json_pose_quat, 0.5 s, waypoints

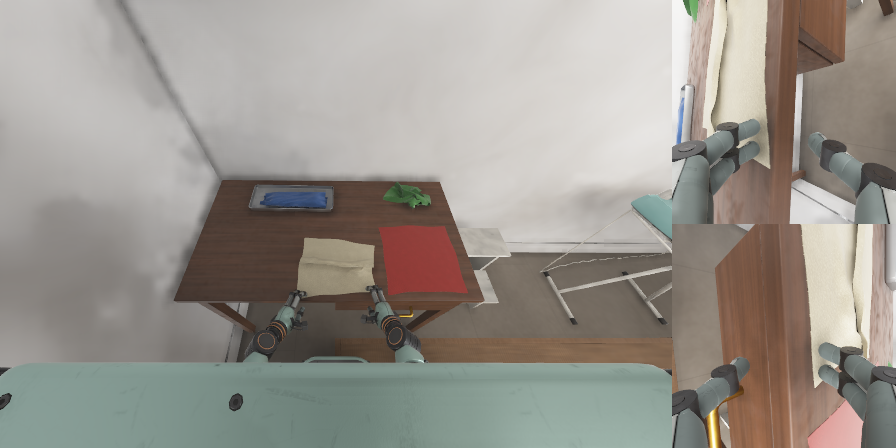R 372 -118 786, 69 22 -69, 70 0 71, 65, tips 0 -41 146, 12 40 147, -12 40 146. L 357 138 793, 70 -33 -63, -67 0 -74, 45, tips 0 31 146, 12 -30 147, -12 -31 146. Base. Head 0 55. Camera 122 25 1630, 57 -1 -82, 0 -100 2
{"right": {"position": [0.372, -0.118, 0.786], "rotation": [0.197, 0.618, 0.679, 0.344], "gripper": 0.065, "thumb": [0.000, -0.041, 0.146], "index": [0.012, 0.040, 0.147], "middle": [-0.012, 0.040, 0.146]}, "left": {"position": [0.357, 0.138, 0.793], "rotation": [0.175, -0.591, 0.684, -0.390], "gripper": 0.045, "thumb": [0.000, 0.031, 0.146], "index": [0.012, -0.030, 0.147], "middle": [-0.012, -0.031, 0.146]}, "base": [0.000, 0.000, 0.000], "head": [0.001, 0.959]}

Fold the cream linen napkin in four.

{"right": {"position": [0.368, -0.118, 0.785], "rotation": [0.208, 0.613, 0.677, 0.351], "gripper": 0.040, "thumb": [0.000, -0.026, 0.144], "index": [0.012, 0.028, 0.146], "middle": [-0.012, 0.029, 0.145]}, "left": {"rotation": [0.184, -0.586, 0.682, -0.396], "gripper": 0.037, "thumb": [0.000, 0.026, 0.145], "index": [0.012, -0.026, 0.146], "middle": [-0.012, -0.027, 0.146]}, "head": [0.002, 0.959]}
